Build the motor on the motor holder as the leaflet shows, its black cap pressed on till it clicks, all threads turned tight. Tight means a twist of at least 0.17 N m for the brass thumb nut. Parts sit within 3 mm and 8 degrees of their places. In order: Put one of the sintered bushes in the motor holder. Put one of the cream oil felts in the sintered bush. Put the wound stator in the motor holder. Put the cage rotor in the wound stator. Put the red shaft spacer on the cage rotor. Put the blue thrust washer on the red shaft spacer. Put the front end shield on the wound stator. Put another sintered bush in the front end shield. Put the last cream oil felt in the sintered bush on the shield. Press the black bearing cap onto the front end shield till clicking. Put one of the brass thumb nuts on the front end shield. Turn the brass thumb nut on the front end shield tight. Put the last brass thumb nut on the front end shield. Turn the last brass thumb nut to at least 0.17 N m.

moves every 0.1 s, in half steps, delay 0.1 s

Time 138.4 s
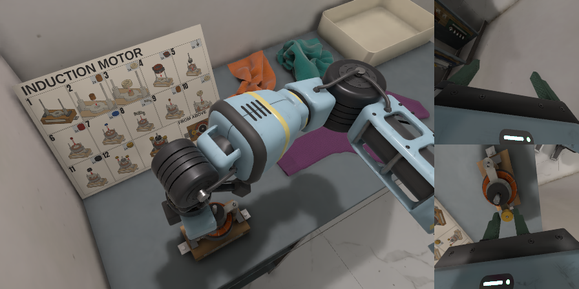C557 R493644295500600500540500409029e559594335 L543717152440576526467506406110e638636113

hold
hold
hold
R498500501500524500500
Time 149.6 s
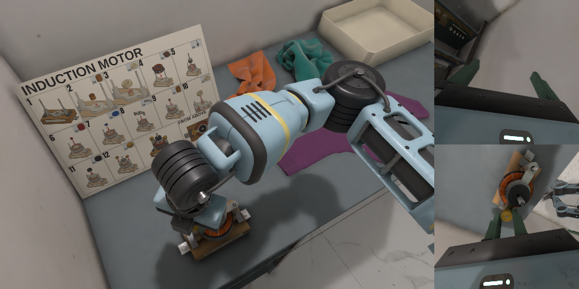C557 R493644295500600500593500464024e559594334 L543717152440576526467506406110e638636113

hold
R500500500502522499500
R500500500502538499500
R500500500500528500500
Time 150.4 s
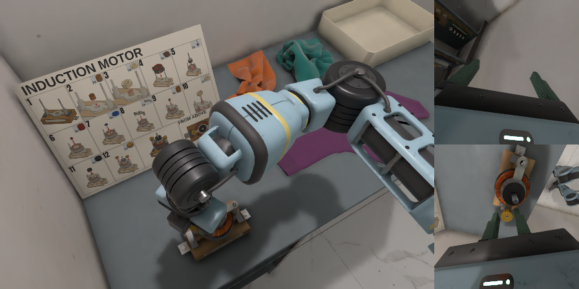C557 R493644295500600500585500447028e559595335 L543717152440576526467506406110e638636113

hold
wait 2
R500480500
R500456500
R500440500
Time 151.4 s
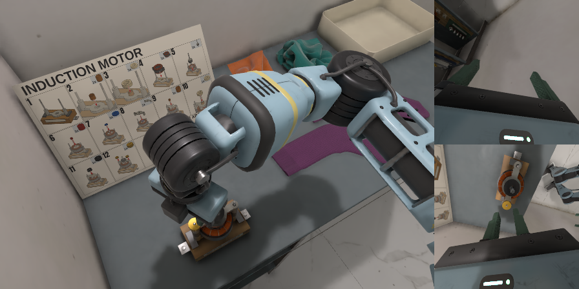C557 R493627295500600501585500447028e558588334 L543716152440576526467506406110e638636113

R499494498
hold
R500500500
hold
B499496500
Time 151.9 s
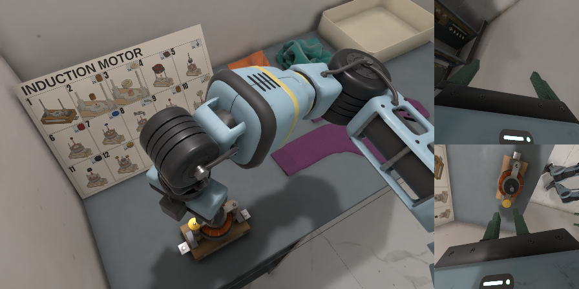C557 R493626295500600500585500447028e557588334 L543717152440576526467506406110e638636113

B499489500
B498481500
B497475500
B497470500
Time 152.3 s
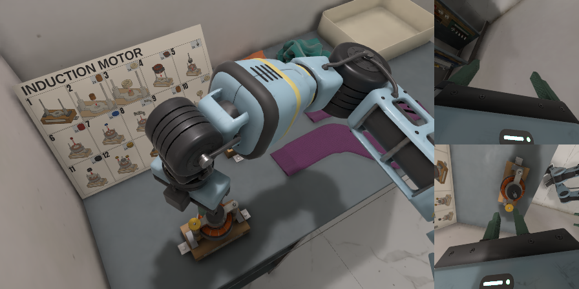C557 R494626300500600501585500447028e559588338 L544717157440576526466506406110e639636117

B497468500
B497468500
B497471500
B497475500
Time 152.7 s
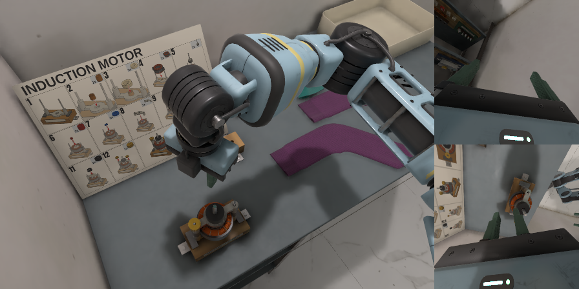C557 R498627314500600500585500447028e562588351 L548717171440576526467505406110e643636130

B498480500
B499487500
hold
hold
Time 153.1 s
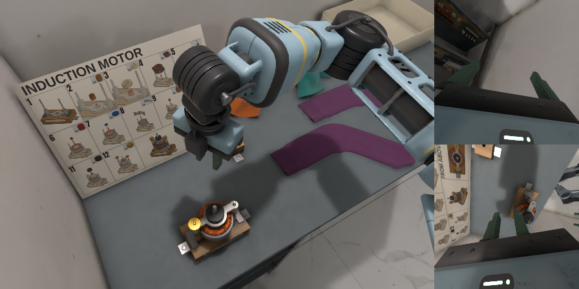C557 R500627321500600500585500447028e564588360 L550716178440576526467505406110e645636139

hold
hold
hold
hold
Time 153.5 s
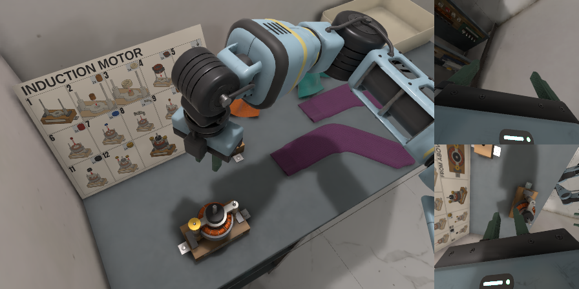C557 R500627320500600501585500447028e564588360 L550717178440576526467506406110e645636139

hold
hold
R506498523503490497515
R513498548506480498500
R517502569509472498500
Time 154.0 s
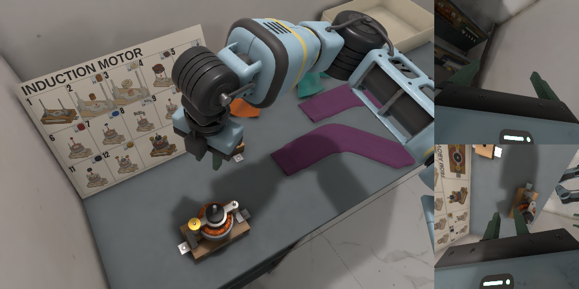C557 R500626322501600501586500449035e565588360 L550717178440576526467506406110e645636139

R521510581510468497500
R523512586512466496500
R522512588515464496500
R522512588513464497500
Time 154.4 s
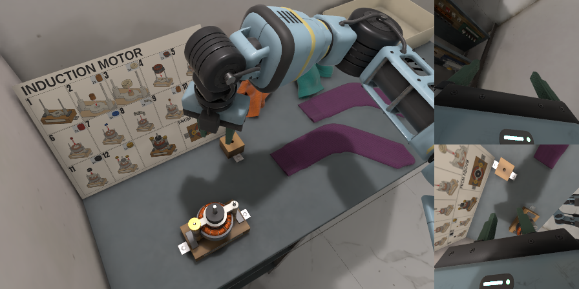C557 R505628339502600509595501470043e574589363 L550717178440576526467506406110e645636139

R521512586513464497500
R521510586513464500500
R521510586514464502500
R519510587514464502500
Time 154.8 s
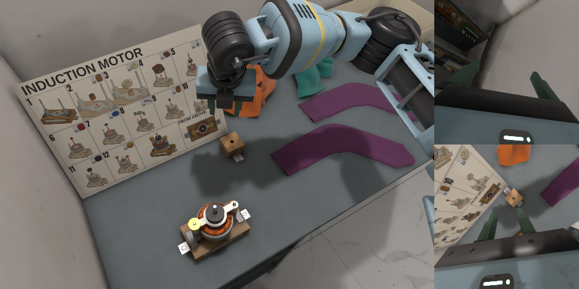C557 R509630358500598518600500497043e583590365 L550717178440576526467506406110e645636139

R519512587514464502500
R518512586513464503500
R519510585513464503500
R519510585514466504500
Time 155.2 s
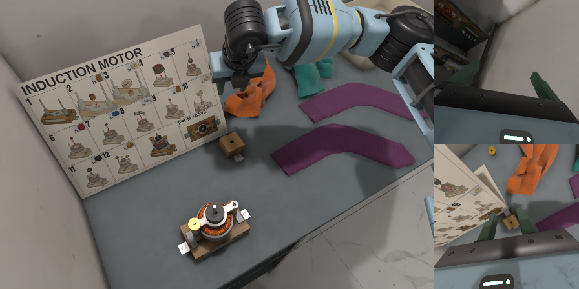C557 R513633377493596527597501524043e594590367 L550717178440576526467506406110e645636139

R516510584512466506500
R516510584511464507500
R515510583512464508500
R511516578512464508500
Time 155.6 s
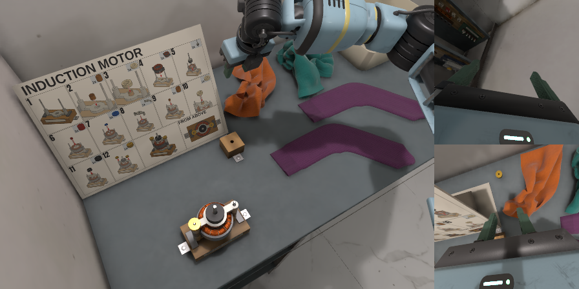C557 R518635397480593532586501551043e606590366 L550717178440576526467506406110e645636139

R502520570512464508500
R492530560512464508500
R482538551510464510500
R473546540509466511500
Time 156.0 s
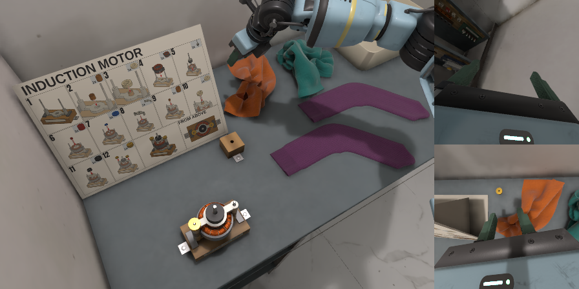C557 R518640410468589532571501570043e608590366 L550717178440576526467506406110e645636139

R463554530509466511500
R454562522508464509500
R449564516508464509500
R455558511506470511500
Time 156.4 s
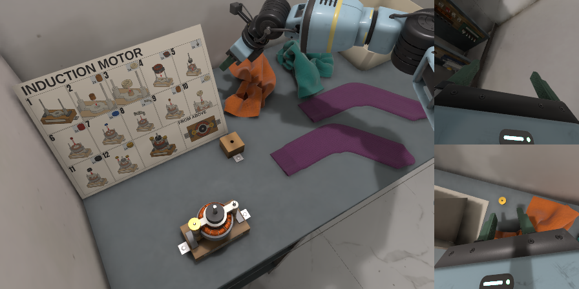C557 R510652418454585526550501586043e603592366 L550717178440576526467506406110e645636139

R465544508505478509500
R481524505504488505500e479504499
hold
hold
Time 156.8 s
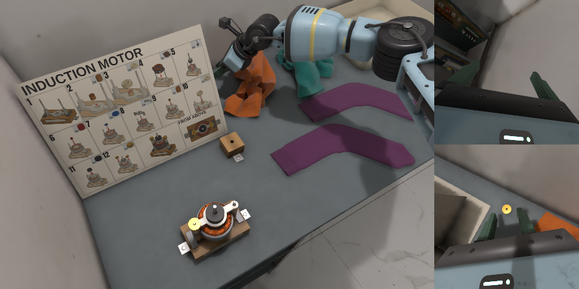C557 R503662419445581520535500594043e595595366 L550717178440576526467506406110e645636139

hold
R488516504
R475534507500500500493
R474542506
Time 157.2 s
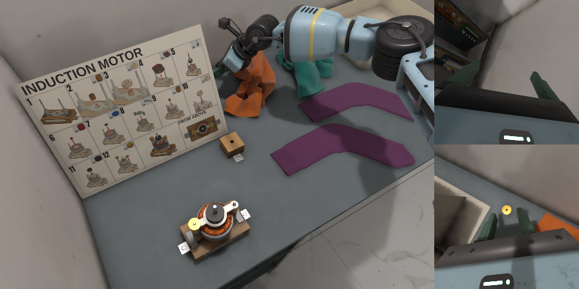C557 R502662420445581520535500594043e593596366 L550717178440576526467506406110e645636139

R484540505
R494526502
R498510501
R500502500
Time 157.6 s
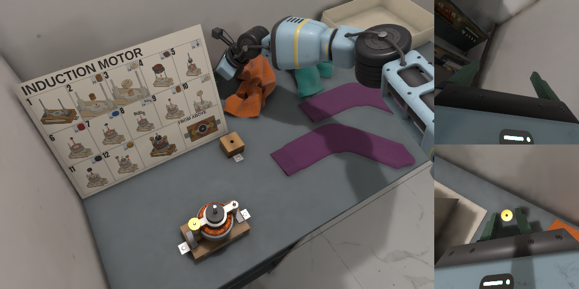C557 R498670421445581520535500594036e586599365 L550717178440576526467506406110e645636139

hold
hold
R500500500499500498485
hold
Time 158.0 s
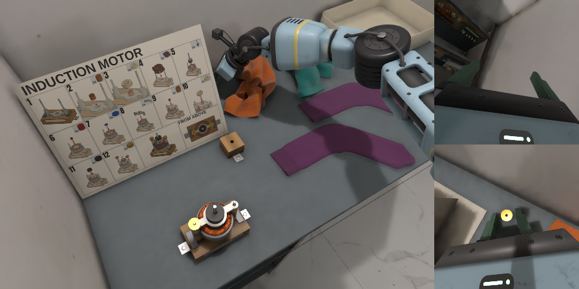C557 R498671421445581520535500594036e586600365 L550717178440576526467506406110e645636139

hold
R500498500501500502495
hold
hold
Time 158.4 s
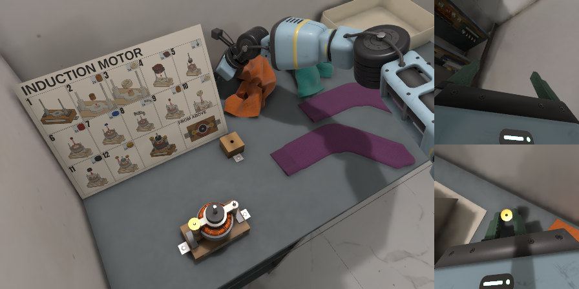C557 R498671421445581520535500594024e586600365 L550717178440576526467506406110e645636139

hold
hold
R511474494500494500500
R523448484502486499500
R537444460500478500500
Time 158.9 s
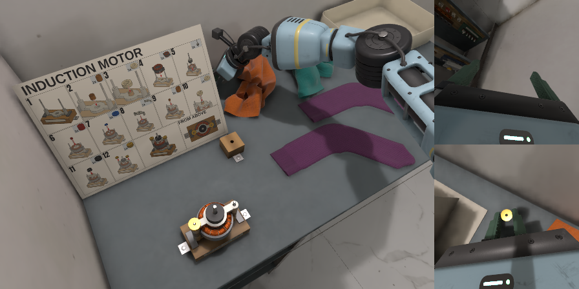C557 R499669420444581519533500594024e588599366 L550717178440576526467506406110e645636139

R542458431499472498500
R541468411500470500500
R541472398500468500500
R539476392499468498500
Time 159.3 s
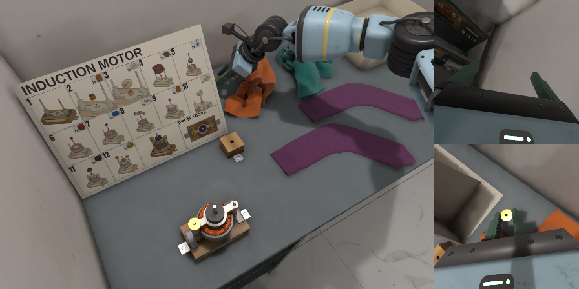C557 R507659407442581509515499599024e604593366 L550717178440576526467506406110e645636139

R533476391499468498500e559486491
R528478391497466500500e552492489
R523476389498466501500
R522476387500468500500
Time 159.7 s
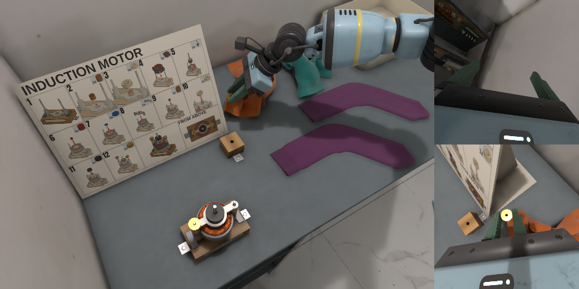C557 R514653384442581495491500600024e618589364 L550717178440576526467506406110e645636139

R519476387499468498500
R514476386499466498500
R508476386498466501500e507502497
R504478387498468501500e500506500
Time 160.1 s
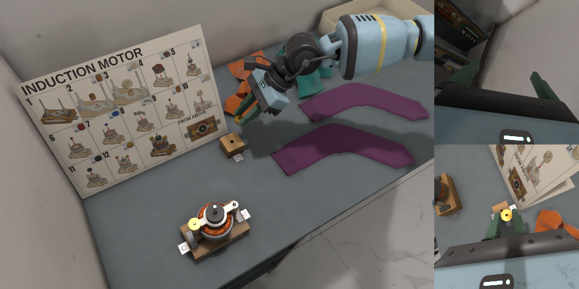C557 R519648360445581482468499595024e624587362 L550717178440576526467506406110e645636139

R501476389499468498500e491506505
R497474387499468498500
R492478388500468500500
R489478391500468500500
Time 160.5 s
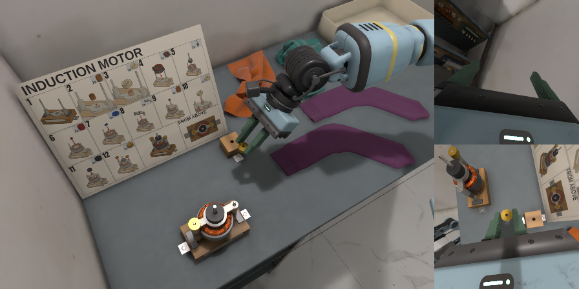C557 R519643336451581469446500584024e622588363 L550717178440576526467506406110e645636139

R489478394499470498500
R486480409497474500500
R486484429498480501500
R493490459500488500500
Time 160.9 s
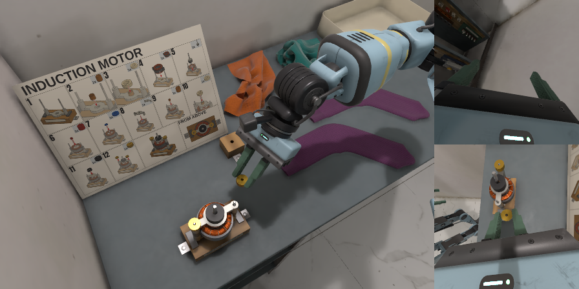C557 R516638314459581459429500571024e611589366 L550717178440576526467506406110e645636139

hold
R500500500
hold
hold
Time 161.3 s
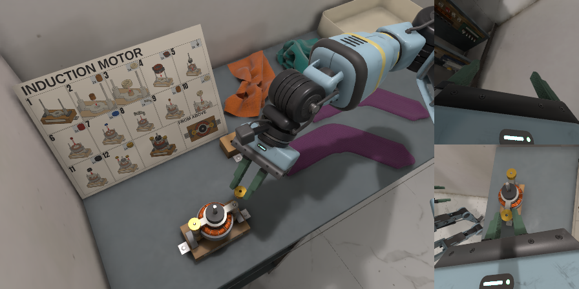C557 R515637309461581456425500567024e607590366 L550717178440576526467506406110e645636139

hold
R490504488
R482506474
R485508478
R494508492
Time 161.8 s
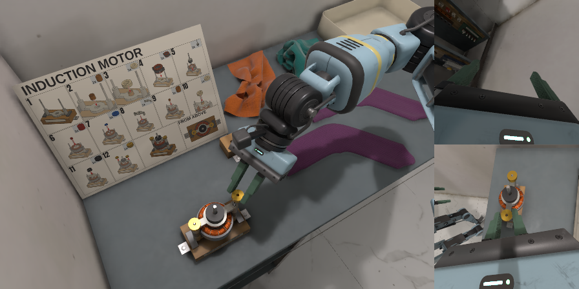C557 R513637306461581456426500567024e603591366 L550717178440576526467506406110e645636139

R500510500
R501512502
hold
R500502500
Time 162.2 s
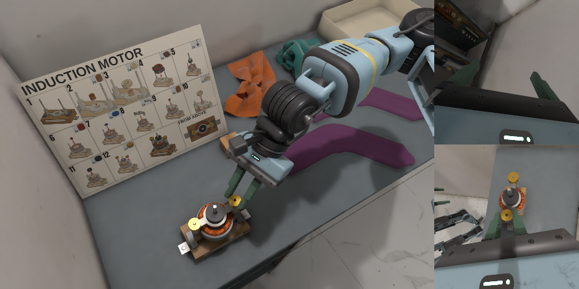C557 R513640305461581456426500567024e602591366 L550717178440576526467506406110e645636139

hold
hold
R500506500
R500512500
R500512500
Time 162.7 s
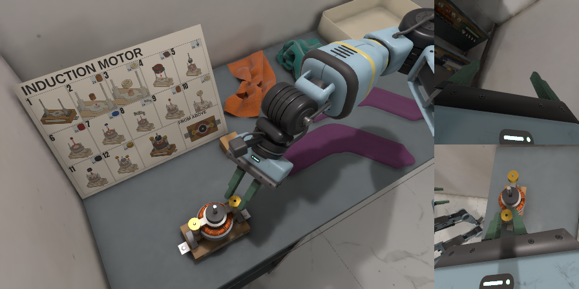C557 R513641305461581457426500567024e602591366 L550717178440576526467506406110e645636139

R500508500
hold
R500506500500500500510
R500506500500500500505
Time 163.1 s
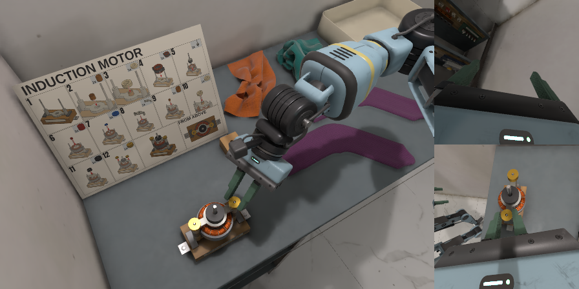C557 R513642305461581456426500567025e602592366 L550717178440576526467506406110e645636139

R500502500502500499500
R502502499510500490500
R502502499519500482500
R500502500525500477500
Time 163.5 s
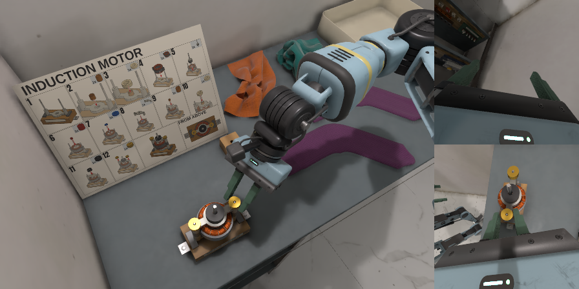C557 R513643305465585460426500567029e600592367 L550717178440576526467506406110e645636139

R500502503525500477500
R501502502525500477500e434498494
R500502500525500477500
R500502500525500477500
